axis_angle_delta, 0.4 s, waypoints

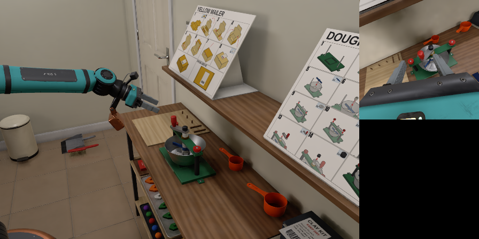R 744 154 250, 85 -14 -51, -16 -99 0, 70. Base. Camera 557 -900 722, 23 86 -45, 96 -27 -2

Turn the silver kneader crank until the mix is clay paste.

position: -0.6 0.1 0.4; rotation: 0.46 0.65 -0.61 0.4
base: 0.0 0.0 0.0
